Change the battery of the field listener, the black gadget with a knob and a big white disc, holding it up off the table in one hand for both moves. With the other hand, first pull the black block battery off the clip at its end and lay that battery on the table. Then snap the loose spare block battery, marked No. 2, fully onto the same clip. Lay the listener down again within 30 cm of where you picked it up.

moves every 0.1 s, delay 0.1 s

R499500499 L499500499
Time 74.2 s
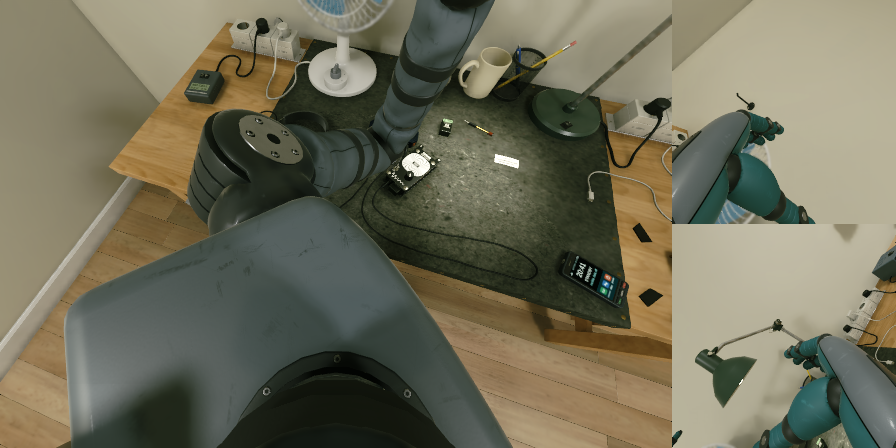C569 R589538263465483592594497535096t515488623i521606624m504606625r487607622l472604602e556603183 L525506360545490589589517457096t515512623i521394624m504394625r487393622l472396602e520582315

Rm500498500
Ri498500500m500481499r500489501l500498501
Ri496500500m500456485r500458494l502476507 L499499499
Ri495500500m502445462r502437467l506446496
Rm502458456r503449447l507439468
Ri498500500m502482468r502476456l505461455
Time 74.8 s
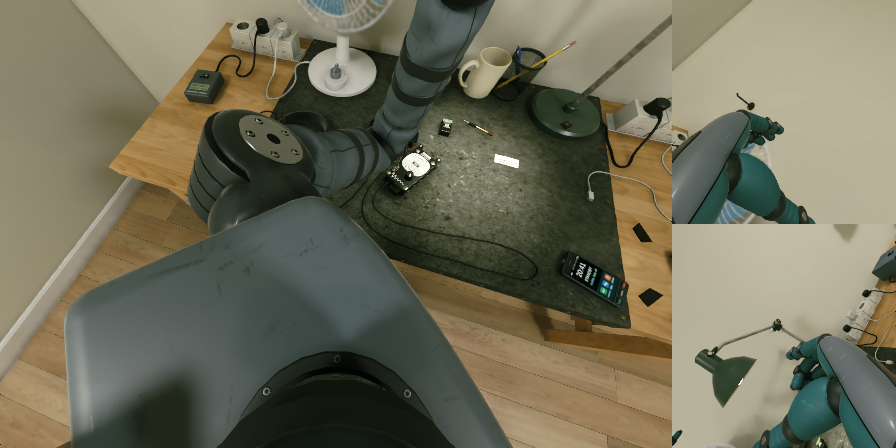C569 R589538263465483592594497535076t515488623i517605624m505553600r488551603l476563606e556603183 L525506360545490589589517457096t515512623i521394624m504394625r487393622l472396602e520582315

Rr501496479l501489465
Rm500499494l500501483
Rm500500496r500500498
R500499502499498500500r500501496l501500497 L501500500500500502500
R501499506497496502500 L504500500501501505500r500501500
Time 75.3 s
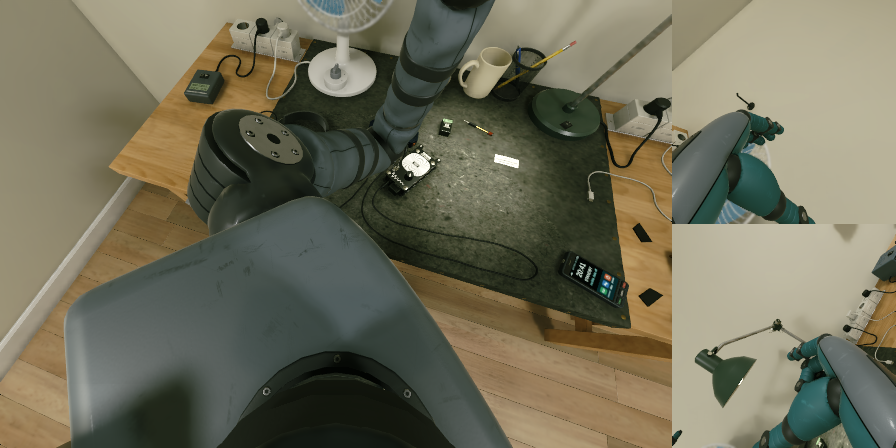C569 R589538264465483592594497535072t515488623i516605624m506544575r490540569l478539561e556603183 L525506360545490589589517457096t515512623i521394624m504394625r487393622l472396602e520582315

R504499512494493504500t500506501i500495501 L509501501501502510500t500494501i500506501m500506500r500506500l500504502
R507498518490490505500t500511501i500489501 L514502502502502516500t500489501i500511501m500512500r500512500l500509504
R512495520485488508500t500511501i500489501 L520504504503503522500t500488501i500512501m500512500r500512500
R518492520481487511500t500513500i500488500 L524506505503504527500t500487500i500512500m500512500r500512500
R522489514479488513500t500513500i500487500 L526509505503504530500t500488500i500511500m500512500r500512500l501505503e481503512
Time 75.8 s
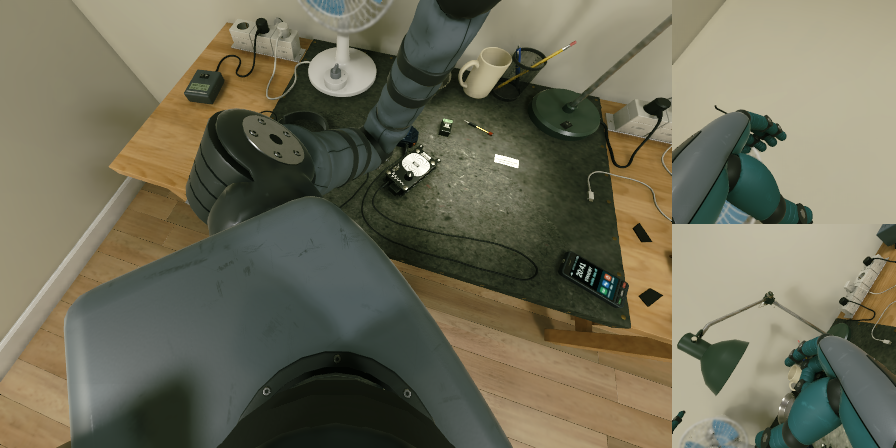C569 R593537272450495586585515550055t515499624i516594625m506544575r490540567l479539560e570594186 L533508362550501587578543455079t515500624i521406626m504406625r488406622l472404606e516584317

R522486507479491516500t500513500i500487500 L527512505503504532500t500488500i500511500m500512500r500512500l501509503e479501513
R518485500482494519500t500513500i500487500 L526516505503504533500t500489500i500510500m500511500r500511500l501513503e478501512
R513488496486497522500t500512500i500488500 L525519505504504533500t500491500i500504500m500501500r500504500e478501511
R505494495490498525500t500510500i500488500 L522522505504504533500t500501500m500502500r500502500l500502500e478500511
R496501497494499528500t500509500i500489500 L520525506503504534500t500502500i500501500r500502500l500503500e478498511
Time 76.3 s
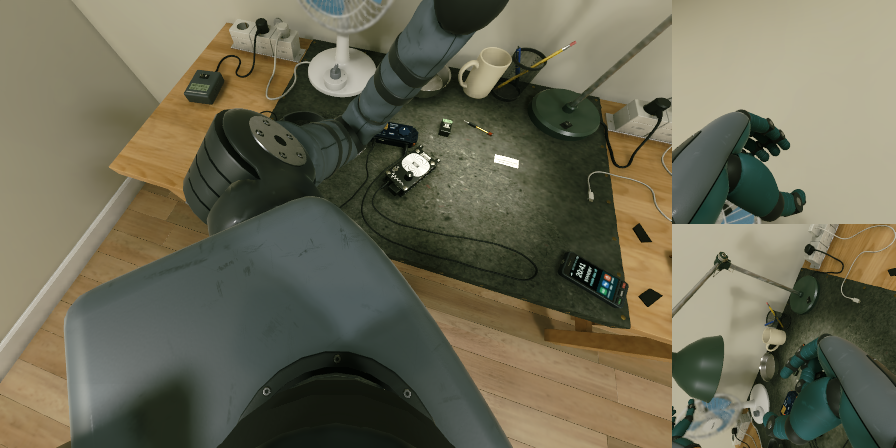C569 R602531274438502578564559549025t515518624i516574625m506544575r490540567l479539560e587570193 L548518365547528584534582454049t515484624i521420626m504419625r488420622l473417610e505585323

R490506499496500531500t500509500i499496500 L518527506503504533500t500490498i500508499m500506499e478496511
R488508500497500532500t500503500i499496500 L515530506503504533500t500498500i500503500m500502500l500502500
R488510500497499533500t500503500 L512532507503504533500t500492499i500504499m500503499l500501500
R489510499496499533500t500503499i500495499m500500499r500500499l500500499 L509533507503504533500t500504500i500497500m500500501
R490509498495500533500t501512497i502487497m500500497r500500497l500500498e493515504 L508536507503505533500t500503500i500498500
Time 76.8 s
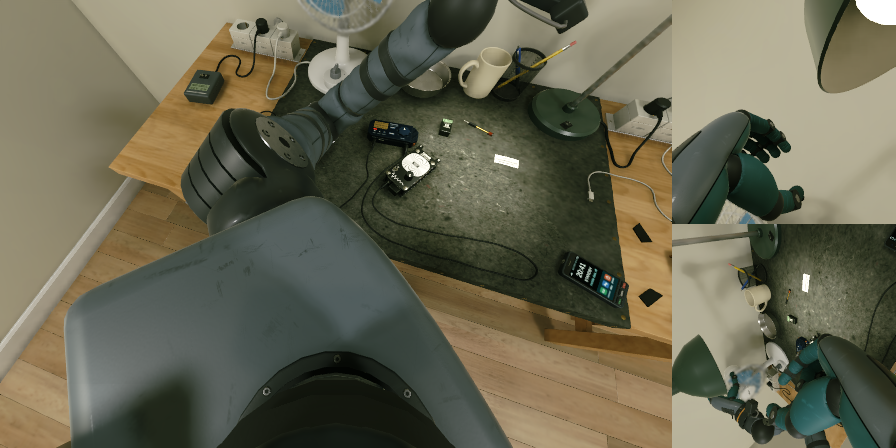C569 R597534274445472578517588544013t515527624i515566625m506544574r490540567l479539560e586573194 L556535370528548583475587458041t515480624i521425625m504423625r488422622l473419609e492583329

R491509498494500532500t500502499i500497499m500499500r500500499l500500499 L507537506502507532500
R492509498494499532500t500507498i501494498m500500499r500500499l500500499 L508540503501509531500e479489508
R493509498493499532500t499495502i499507502m500500502r500500501l500500501 L511541500500512530500
R494510497493499532500r500500501 L515544496499515528500
R495510497492499532500 L518546491497518526500
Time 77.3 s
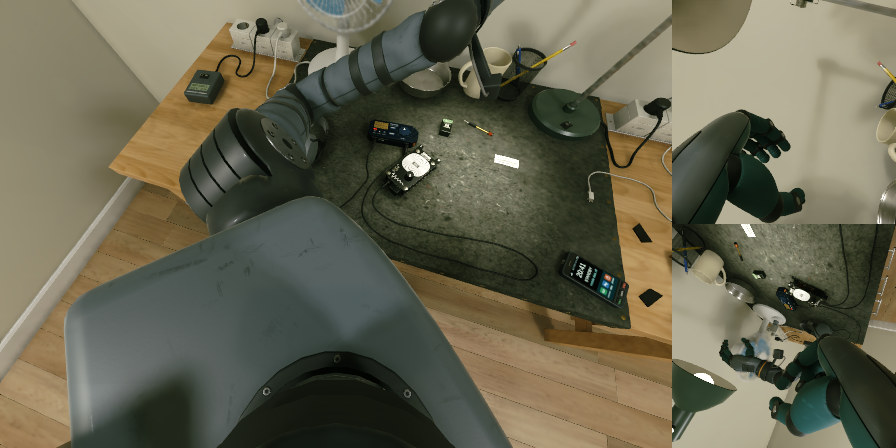C569 R594539274467455583461587532005t515532623i516560624m506544574r490540565l479539559e581581194 L561558372510557581423557469046t515484624i521423625m504423626r488422622l473420609e481578333

R496509497492499532500 L520548487496521525500
R497510496491499532500 L520550484495523523500
R497510496491499532500 L517550482494523520500
R497510496491499532500e491511498 L514548481493523518500
R498510496491498532500 L510543481493522515500
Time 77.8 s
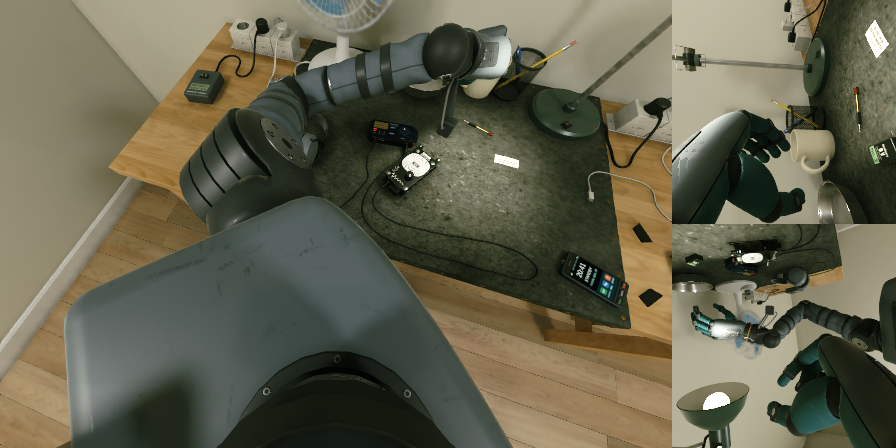C569 R594544273494458591417552518010t515529625i515564625m506544575r490540566l479539559e577587191 L571586364513569571401515503046t515484624i521423625m504423626r488422622l473420609e478575334

R499510496491498532500 L507536484493519511500
R499511495491498532500 L504526488494514508500
R499511495491498532500 L502517491496509505500
R500511495491498531500 L501509493498505502500
R500511494492498531500 L500503497
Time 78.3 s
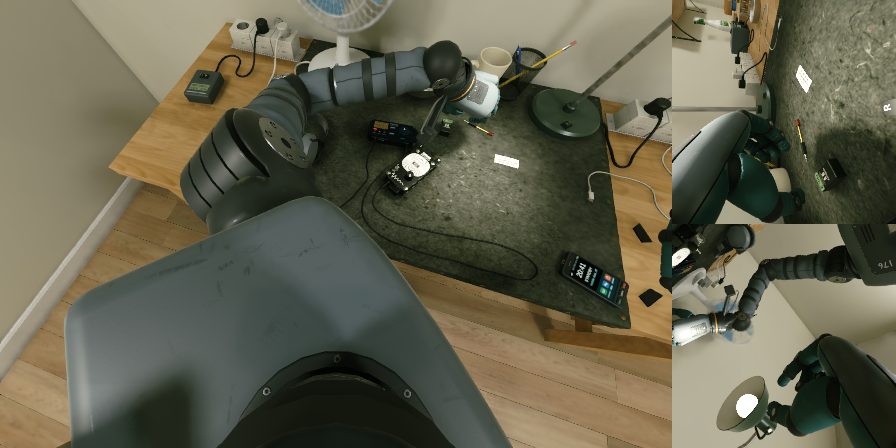C569 R594551271511477597401497510010t515529625i515564625m506544575r490540566l479539559e572592187 L575602357518578559404500529046t515484624i521423625m504423626r488422622l473420609e478574335

R500511494492498532500
R501511495492497532500e490507494
R501512494492497532500e491507494
R502512494492497532500
R502512494493497532500
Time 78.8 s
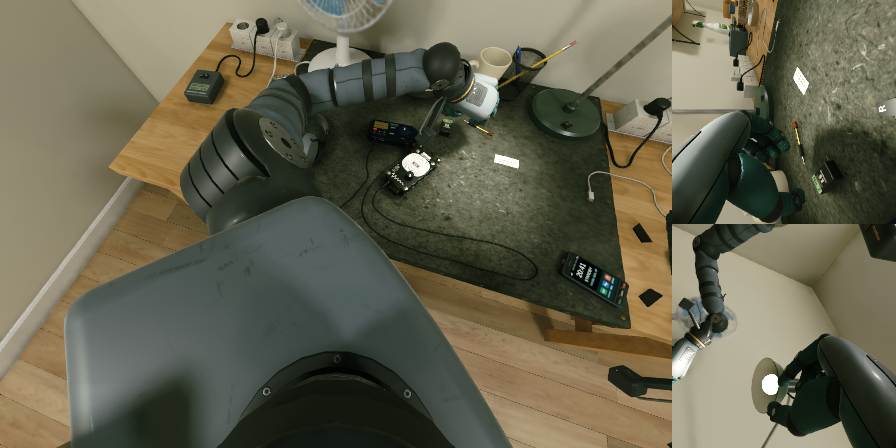C569 R595558269512501599419442511010t515529625i515564625m506544575r490540566l479539559e567596182 L575603357519579559405500530046t515484624i521423625m504423626r488422622l473420609e478574335

R502512493493497532500
R503513493493497532500
R504513493494498532500
R504513493495498532500
R504512493495498531500
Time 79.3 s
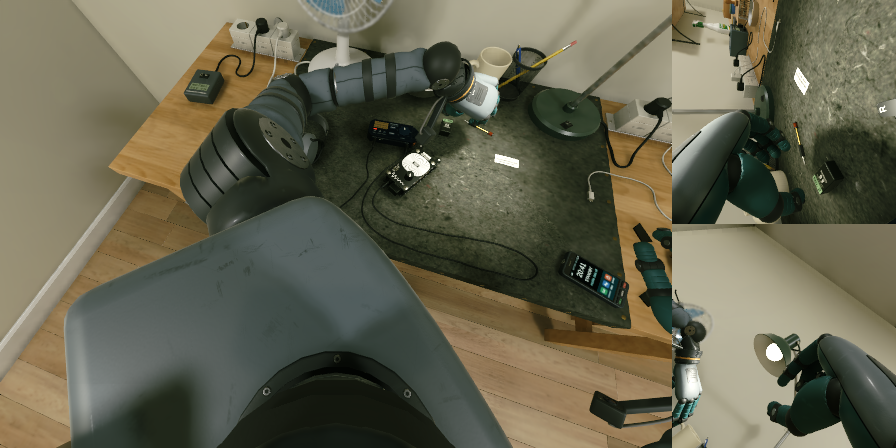C569 R597566266500519598466408518010t515529625i515564625m506544575r490540566l479539559e562598175 L575602357519579559405500530046t515484624i521423625m504423626r488422622l473420609e479574335

R504511493496498527500e493501491
R503509494497499522500e493501494
R502507495498499517500
R501505497499499511500
R500503498499500506500
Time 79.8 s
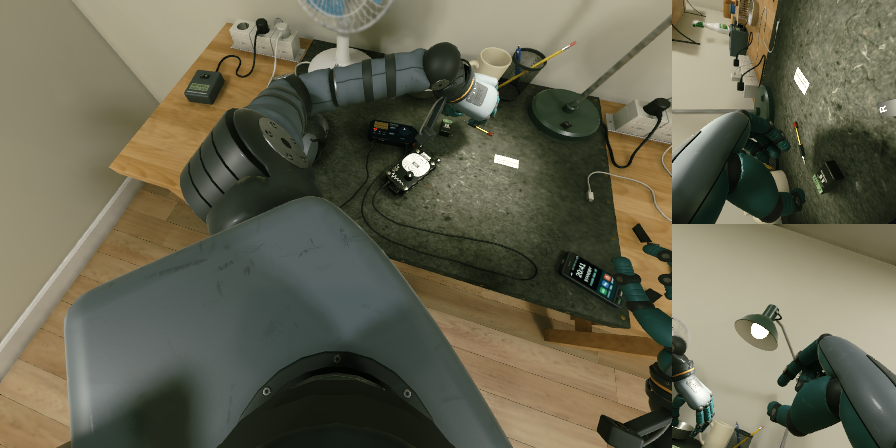C569 R599572263488523597508403524010t515529625i515564625m506544575r490540566l479539559e558598169 L575603357519579559405500530046t515484624i521423625m504423626r488422622l473420609e479574335

hold
hold
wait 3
R499499498 L499499498
hold
hold
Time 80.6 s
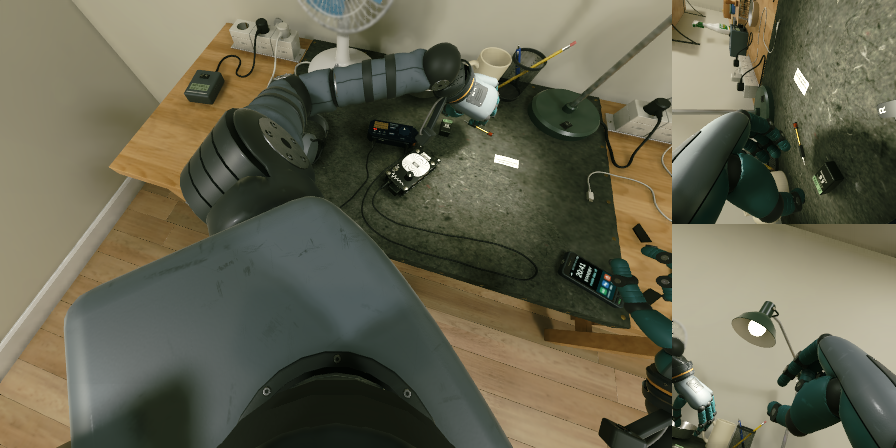C569 R599572263487523596511404525010t515529625i515564625m506544575r490540566l479539559e558598168 L575603357519579559405500530046t515484624i521423625m504423626r488422622l473420609e479575335

hold
L495503499500499500500
L491508500
L493517504500499500500
L497524509t500498500i500502500m500504499r500503500l500502500
L500525509t500495500i500505500m500505499r500505500l500504500
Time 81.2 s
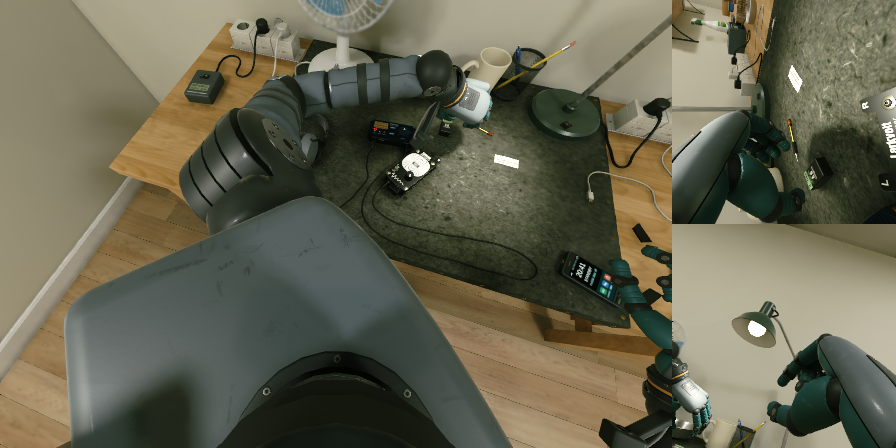C569 R599572263487523596511404524010t515529625i515564625m506544575r490540566l479539559e558598168 L572606358518579559404500529046t515484624i521423625m504423626r488422622l473420609e476575334

L501520506
L501514503t500496500i500502500m500501500l500504500
L500508501t501488498i500505499m500503499
L500503500t500499500i500501500m500500501
Lt500493499i500505500m500503500
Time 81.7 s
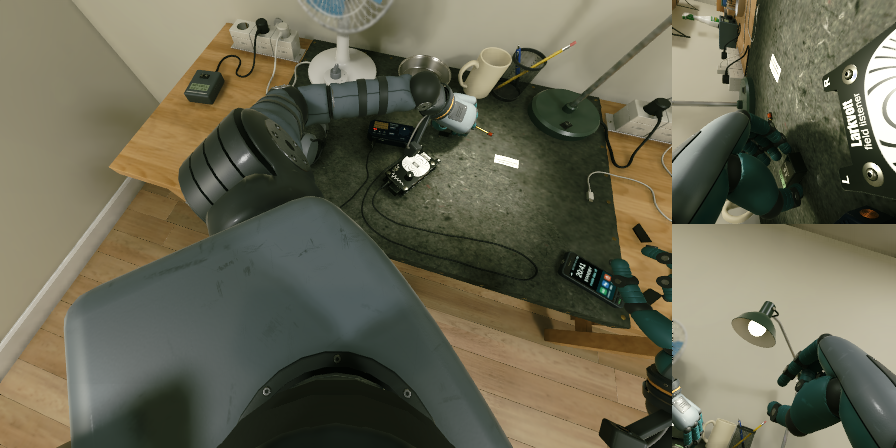C569 R599572263487523596511404525010t515529625i515564625m506544575r490540566l479539559e558598168 L573616361518579559404500528034t515477624i521428625m504428625r488427622l473425609e476578333

Lt499506502i500498501m500499501
L499499499t500504501
Lt500501501i500502500m500503500r500503500l500502500
Lt500495500i500505500m500505500r500505500l500504500
Lm500505500r500505500l500504500
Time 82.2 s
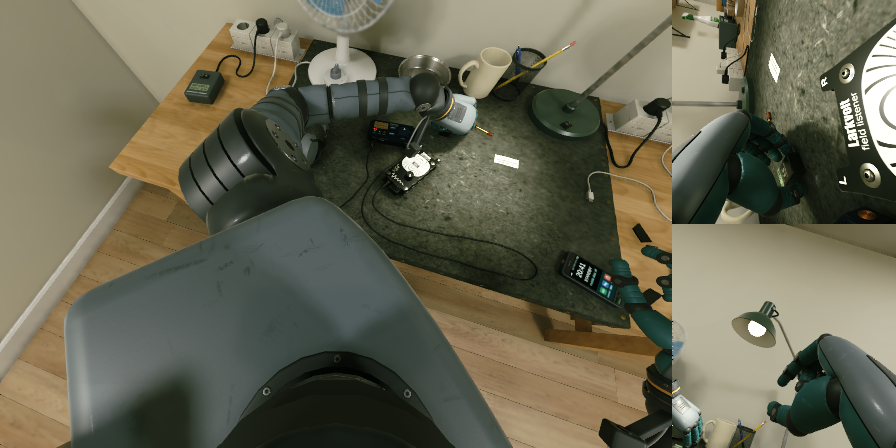C569 R599572263487523596511404525010t515529625i515564625m506544575r490540566l479539559e558598168 L573617361518579559404500528031t515476625i521430625m504430625r488429622l473426609e477578333

Lt500495499m500501500r500504500l500505500
Lt501489497i500506498m500503499r500507500l500507500
Lt501487496i500507498
Lt501489497
Lm500504499l500502500
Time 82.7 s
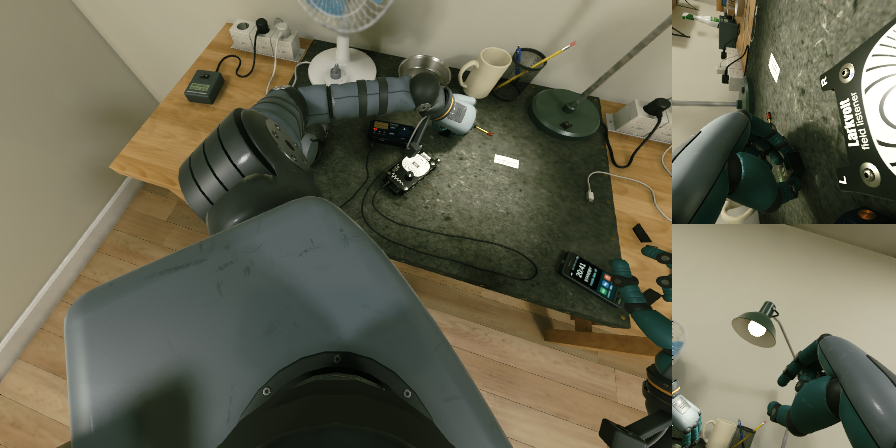C569 R599572263487523596511404525010t515529625i515564625m506544575r490540566l479539559e558598168 L573617361518579559404500528022t515470624i521433625m504433625r488438622l473435609e476578333

Li499508498
L499498499t501491498i499507498
L499493499t501492498m500503499
L500486498t500493498i500506499
L501476492i500505499m500502499
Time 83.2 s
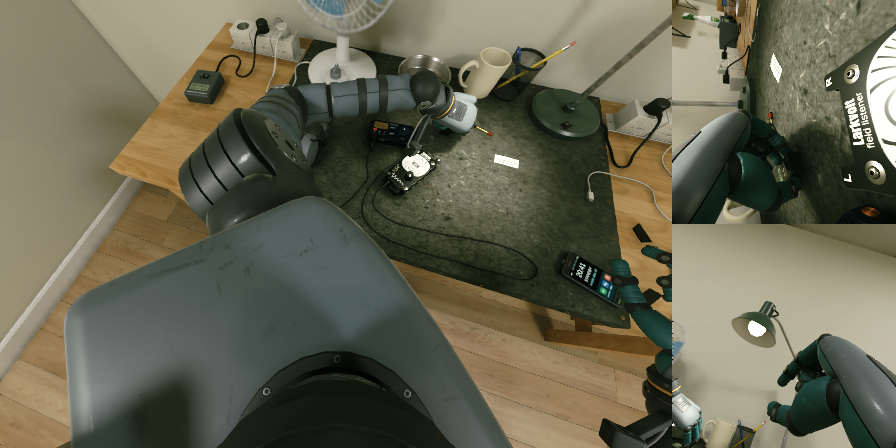C569 R599572263487523596511404525010t515529625i515564625m506544575r490540566l479539559e558598168 L573615361518579559404500528022t515471624i521434625m504433625r488438622l472437609e476578333

L502469482500499500500t500494499
L505472469500497500500t500495499i500504499
L508479457500496500500m500501500
L509489449500493500500t501496499
L509497445500491500500
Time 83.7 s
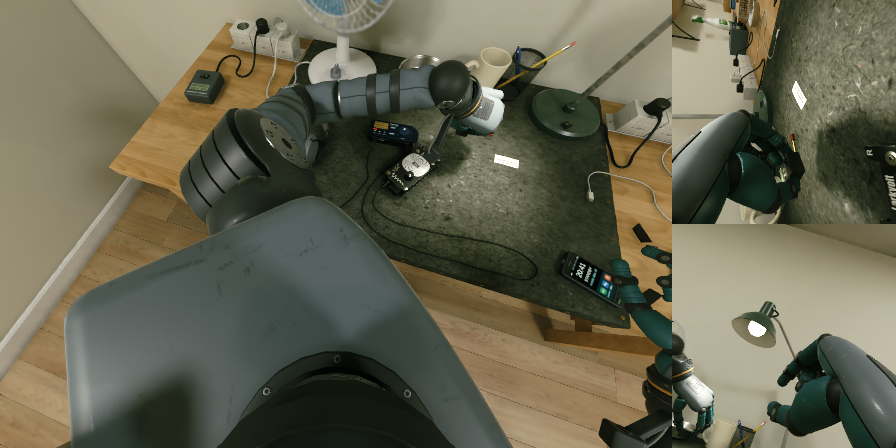C569 R599572263487523596511404524010t515529625i515564625m506544575r490540566l479539559e558598168 L576602346515579560403500524022t515471624i521434625m504434625r488438622l472437609e481578333

L510501443500491500500t501497499i500503499
L510503443500491500500
L509507446500491500500
L508511451500492500500t500495499i499504499
L506518463t500493499i499505499
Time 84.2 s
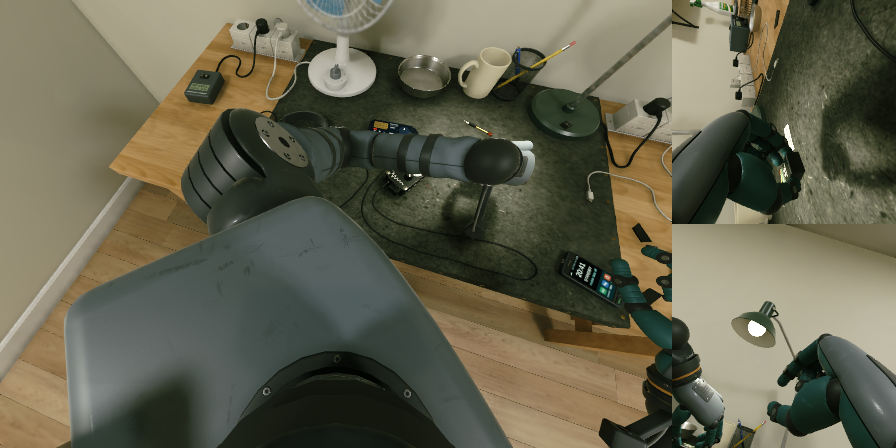C569 R599572263487523596511404524010t515529625i515564625m506544575r490540566l479539559e557598168 L581605316504579561400501506023t515472624i521434625m504434625r488438622l472437609e500589321

L504524474500498501500t500492498m500501499
L501523484i500506499m500502499r500501500
L500518491500500500500t501493499l500501500
L499513497t501495499
L499507500t501496499i500505499m500501500
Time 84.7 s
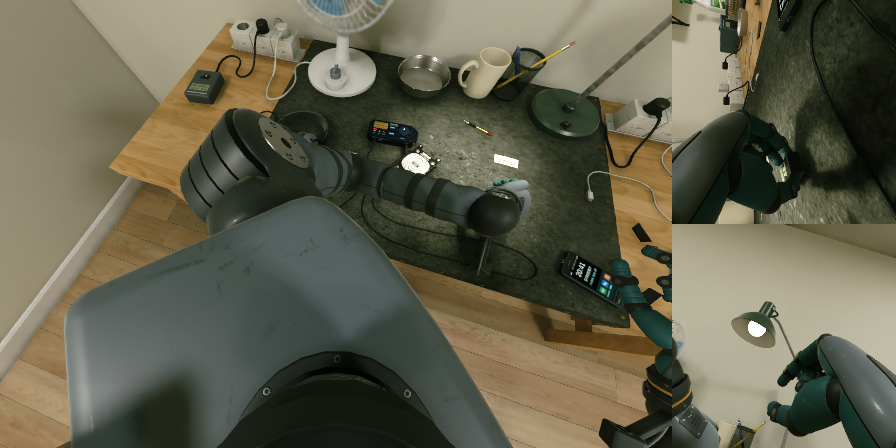C569 R598572263487523596511404524010t515529625i515564625m506544575r490540566l479539559e557598169 L583615306502579561400500503022t515471624i521433626m504435625r488439622l472437609e505595312

Lt500498499i500501499m500499500l500499500
L499501500t500500499i500499500r500499500
Lt500501500i500498500m500498500r500498500l500498500
Lt500502500i500498500m500497500r500497500l500497500
Lt500502500i500497500m500496500r500496500l500496500
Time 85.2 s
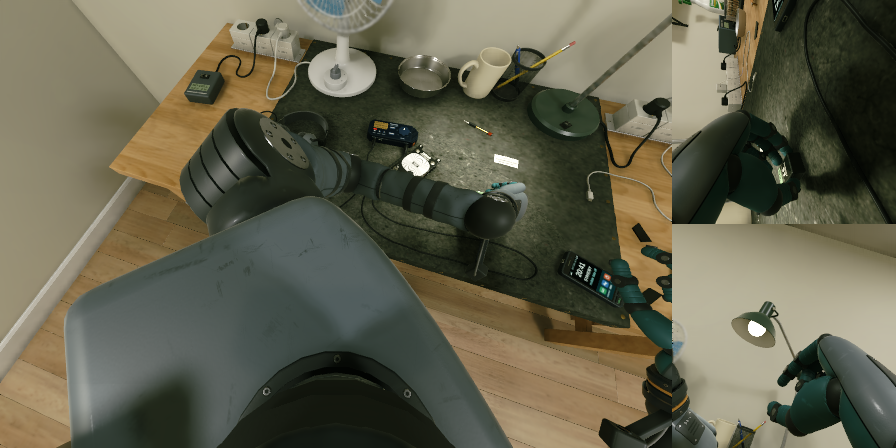C569 R599572263487523596511404524010t515529625i515564625m506544575r490540566l479539559e557598169 L583617306502579561400500503025t515472624i521432625m504434624r488438622l472436609e504596312

Lt500503500i500497500m500496500r500496500l500496500
Lt500503500m500498501r500494500l500494500
Lt500503501m500499501r500493500l500493500
Lm500499501
hold
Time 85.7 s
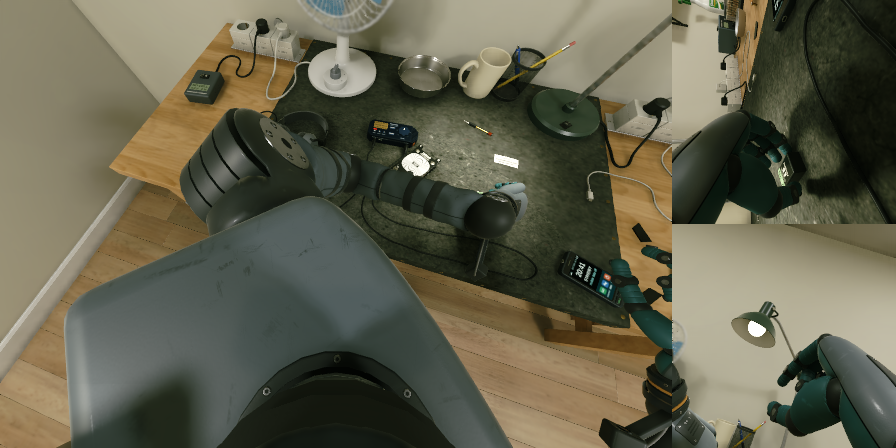C569 R599572263487523596511404524010t515529625i515564625m506544575r490540566l479539559e557598169 L583617306502579561400500503032t514476624i521429625m504429625r488430622l472427610e504596312

hold
Lt501501500
hold
L499500501
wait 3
L498494501t500505500i500495500m500495500r500495500l500495500
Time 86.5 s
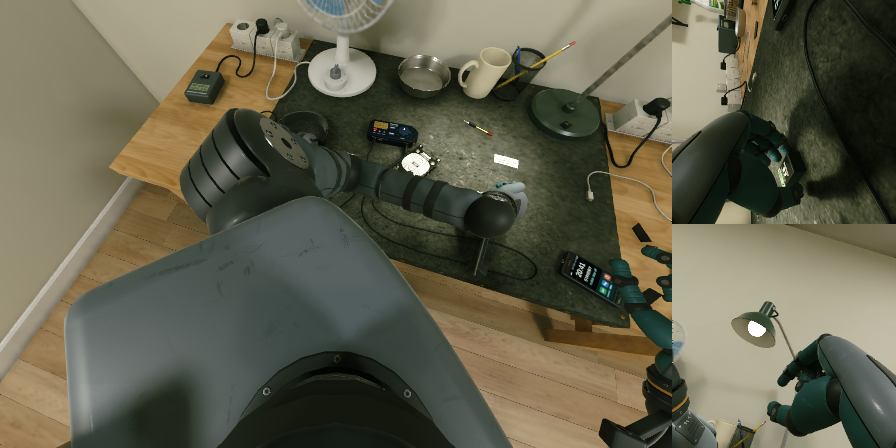C569 R599572263487523596511404524010t515529625i515564625m506544575r490540566l479539559e557598169 L583617306502579561400500503034t515478625i521429625m504429625r488428622l472426609e504596312

L497486501t500511500i500489500m500489500r500489500l501492500
L494476503t500515500i500485500m500485500r500487500l500485499
L488470506499501500500t500517500i500483500m500483500r500484500l500487499
L480471512495505501500t500515500i500486500m500486500r500486500l500489498e491488520
L474476516492510503500
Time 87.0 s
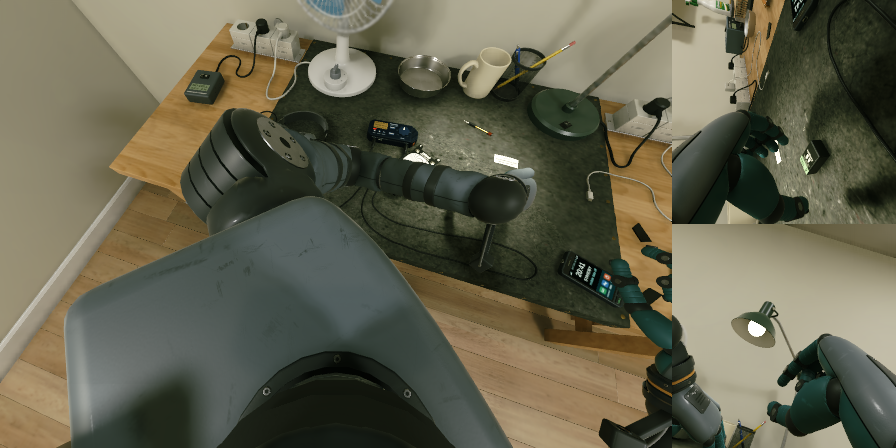C569 R599572263487523596511404524010t515529625i515564625m506544575r490540566l479539559e557598169 L580606308503580560400500505069t515495625i521410626m504411626r488411622l472409609e505594314

L470485519487515505500l500495498
L468493519483519507500
L468496520481521507500l500498499
L469496520480522507500
L469497520480522507500
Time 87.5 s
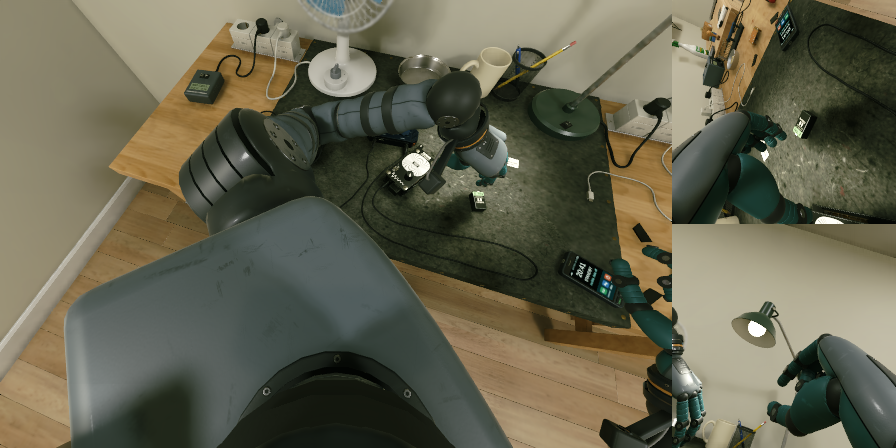C569 R599572263487523596511404524010t515529625i515564625m506544575r490540566l479539559e558598168 L564600317509594533408496538082t515502625i521405626m504405626r488404622l472404606e485585329

L470497520480522507500e475485508
L472497519481521506500e488491504
L474498517483519506500
L480499513487514505500
L487499508491509503500
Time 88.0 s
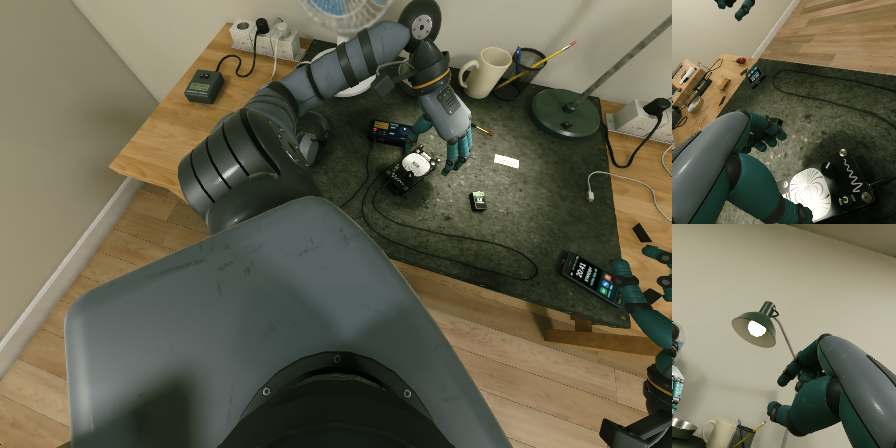C569 R599572263487523596511404525010t515529625i515564625m506544575r490540566l479539559e558598168 L549599325505600496429506570082t515502625i521405626m504405626r488404622l472404606e473577333

L493500502495505502500
hold
L499500499
hold
L499501499
L500508500
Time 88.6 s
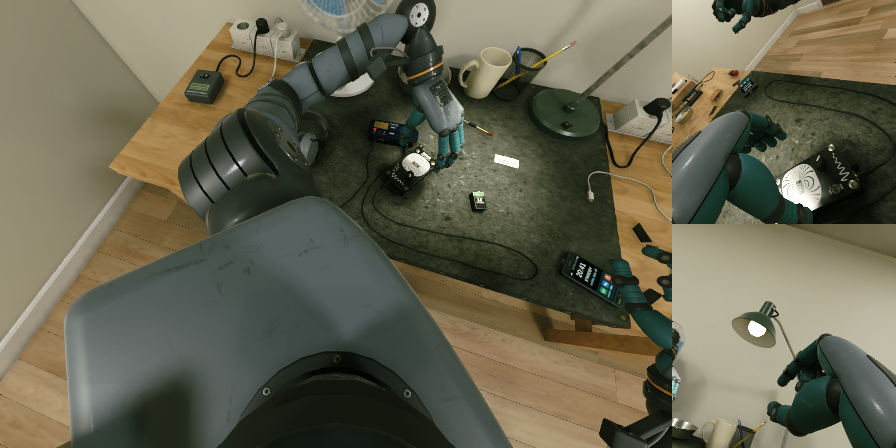C569 R599572263487523596511404524010t515529625i515564625m506544575r490540566l479539559e558598168 L546599327502599490434509574082t515502625i521405626m504405626r488404622l472404606e474576334

L501516501
L502524501
L501528501
L500523501501501500500
L500516500
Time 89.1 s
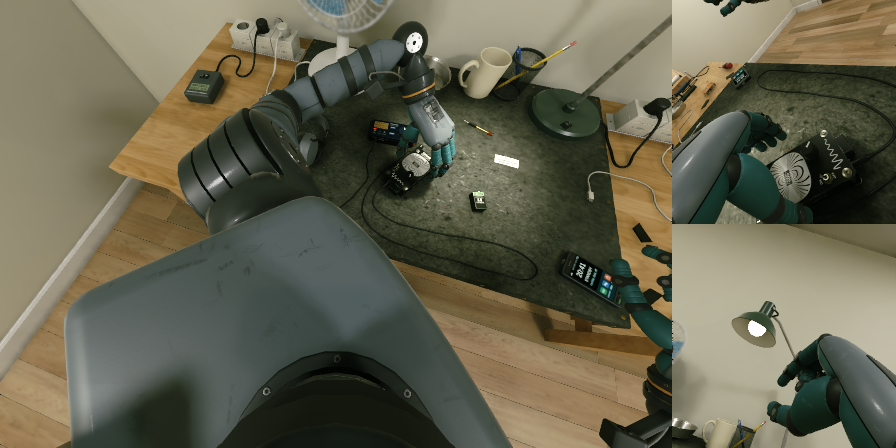C569 R599572263487523596511404525010t515529625i515564625m506544575r490540566l479539559e558598168 L547610328502599490434509574082t515502625i521405626m504405626r488404622l472404606e473579332

L499508499500500500500
L499502499
hold
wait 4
L500499498
hold
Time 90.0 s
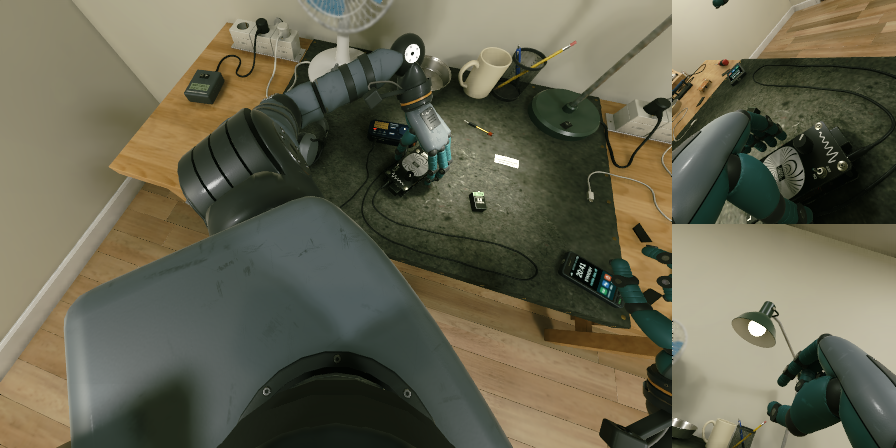C569 R599572263487523596511404525010t515529625i515564625m506544575r490540566l479539559e558598168 L547613328502599490434509575082t515502625i521405626m504405626r488404622l472404606e473581331

hold
hold
L499502499t500496500i500504500m500505500r500504500l500513503
L498504500
L498505500i500504500r500504500
L499504500t500497500i500504500m500505500r500504500l500506500
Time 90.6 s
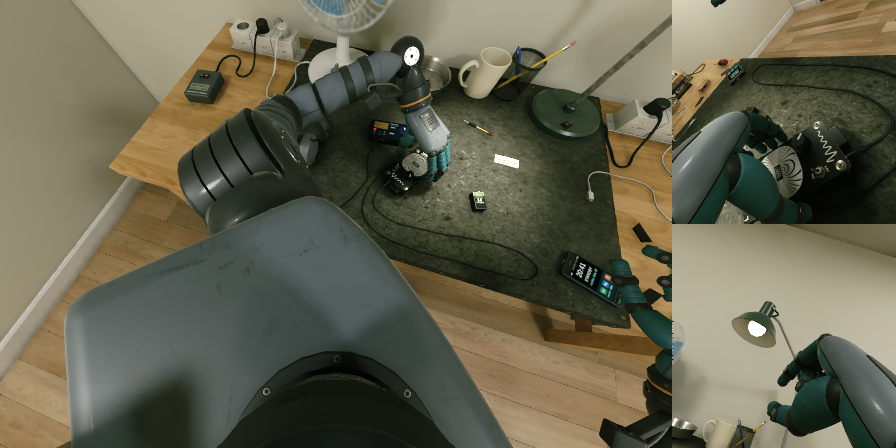C569 R599572263487523596511404524010t515529625i515564625m506544575r490540566l479539559e558598168 L547614328502599490434509575075t515499625i521408626m504409626r488408622l472415609e473581331

L499502500t500496500i500504500m500505500r500505500l500505500
L498501500i500504500m500505500l500499500
Lt500496500i500504500m500505500r500505500l500498500
Lt500496500i500504500m500505500r500505500
Lt500496500i500504500m500505500r500505500
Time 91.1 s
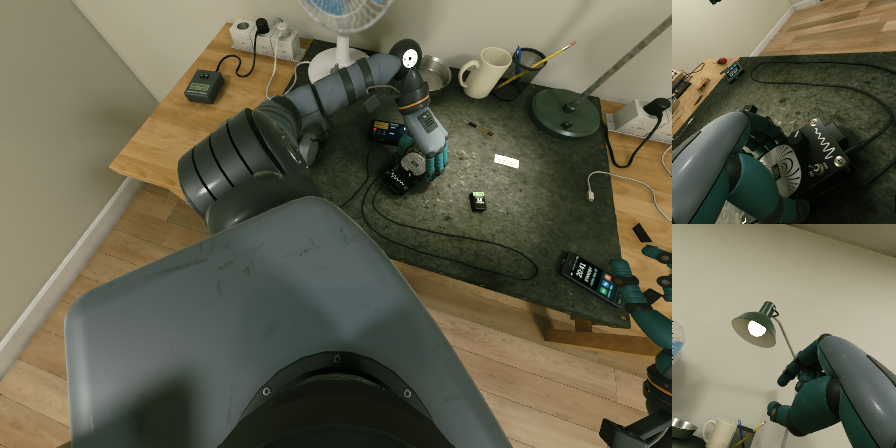C569 R599572263487523596511404525010t515529625i515564625m506544575r490540566l479539559e558598168 L546615328502599490434509575064t515495625i521414626m504416626r488415622l472417609e473581330

Lt500496500i500504500m500505500r500505500
Lt500496500i500504500m500506500r500505500
Lt500496500i500505500m500506500r500505500
Lt500501500i500505500m500506500r500505500
Li500500499m500506500r500505500
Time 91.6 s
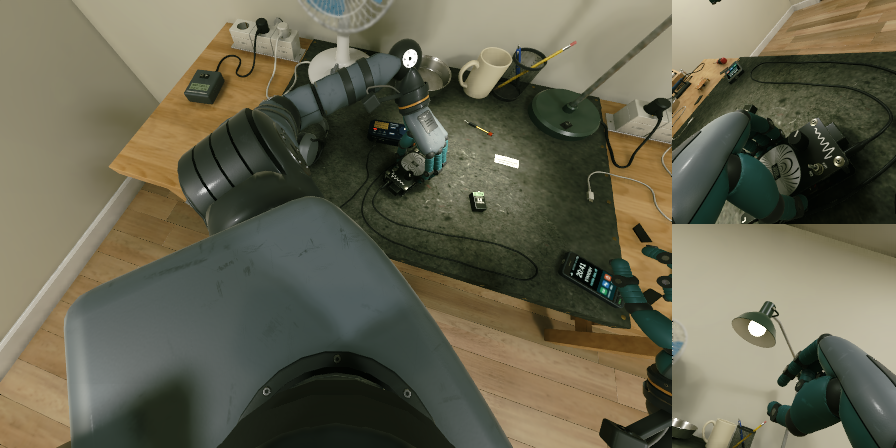C569 R599572263487523596511404525010t515529625i515564625m506544575r490540566l479539559e558598168 L546615328502599490434509575053t515490625i521420626m504425626r488422622l472417609e473581330

Li500499500m500506500r500500499
Lm500506500r500499500
Lt500499500i500501500m500501499r500501500l500501500
Lt501485499i500508499m500503498r500501500
Lt502472496i499514498m501506497r500503499l500502500
Lt502464493i499517497m501509497r500505499l500503500
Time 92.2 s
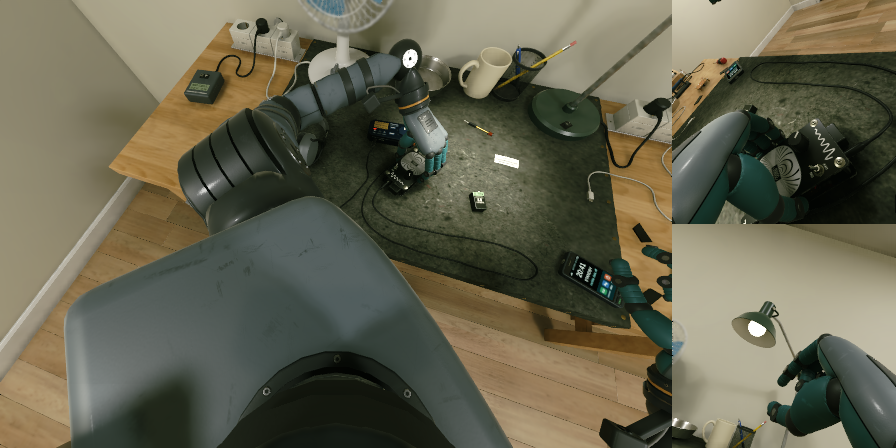C569 R599572263487523596511404525010t515529625i515564625m506544575r490540566l479539559e558598168 L546615328502599490434509575050t515491625i521422625m504430625r488424622l473417609e473581330

Lt502469493i499517497m501509497r500505499
Lt501468492i500520496m500513497r500505500l500503500
Ll500504501
L499495499r500504500
R499500500 L499491499m501510498r500505499
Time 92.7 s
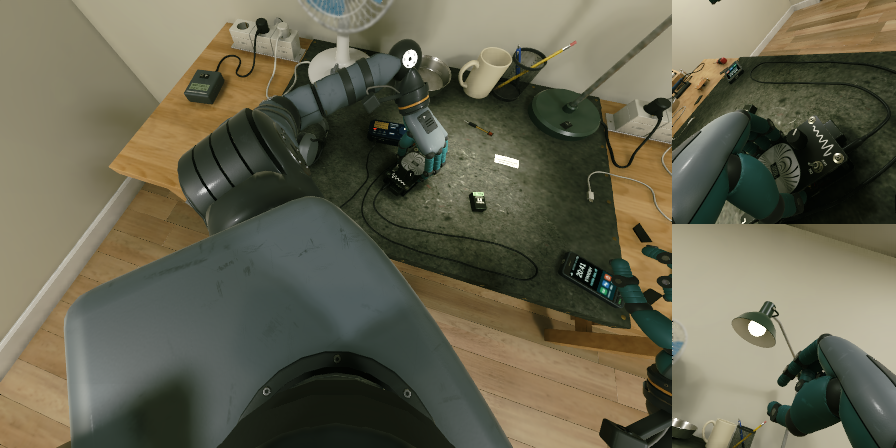C569 R599572263487523596511404525010t515529625i515564625m506544575r490540566l479539559e558598168 L546616328502599490434509575042t516486624i521424625m504433624r487427621l472419609e473581330

R497500503 L501486500500496501500t500467493l501501500
R495501507 L502483501499492502500
R491503513 L503482502497487503500
R488504519 L505483502496482504500
R485505525500500500500 L506486503496477505500t499467492i499516497m500507499r501503500
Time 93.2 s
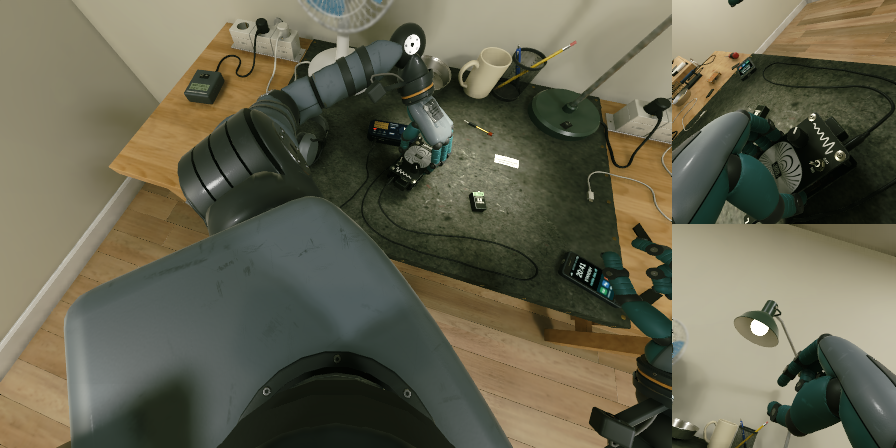C569 R596573266487523596511404525010t515529625i515564625m506544575r490540566l479539559e557599170 L547609329500599488426508566041t516486624i521426624m504435623r487429621l473419609e472579332

R482507530 L507488503496474506500
R480508534 L507489503495473507500
R480508535 L507490504495473506500
R480507535 L508490504495473506500m500506500r500504499
R480507535e493508528 L507489503495473506500
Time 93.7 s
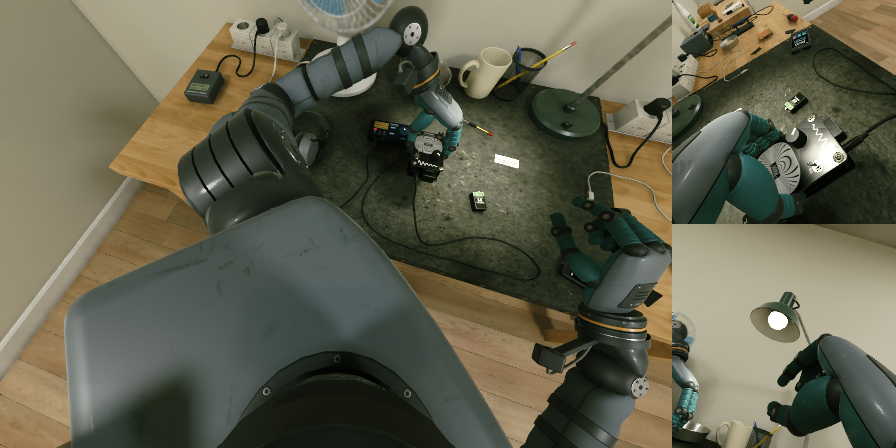C569 R587577284487523596511404525010t515529625i515564625m506544575r490540566l479539559e556603180 L551602331497598479403502524041t516486623i521426624m504435623r488429621l473419609e470577333

R481508534 L507489503495473506500
R481507532 L507490503495473506500
R484506526 L506490503495476506500
R487505521 L505491502496480505500
R491503514 L504494501498485503500
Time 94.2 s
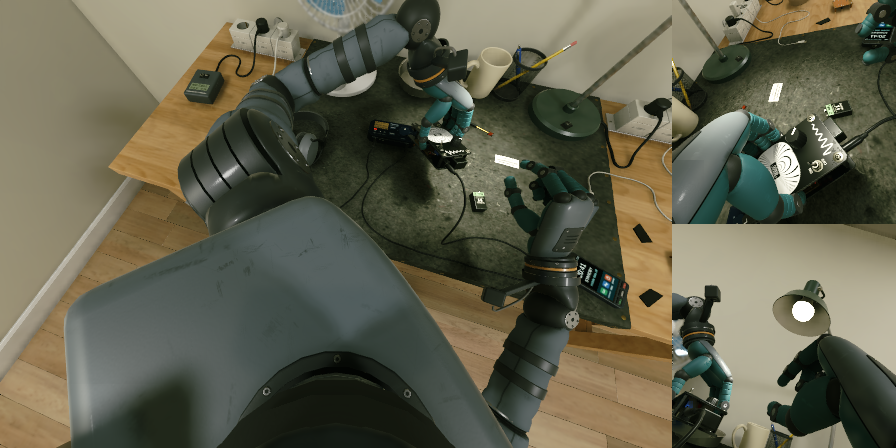C569 R576581303487523596511404525010t515529625i515564625m506544575r490540566l479539559e551606196 L556597333499595468405489472041t516486623i520426624m504435623r487430621l473419609e472574334

R494502508 L502496500499491502500
R497500503 L500498499499496501500
L500498499t499468493i500517497m500505501
hold
L499499499500500500500
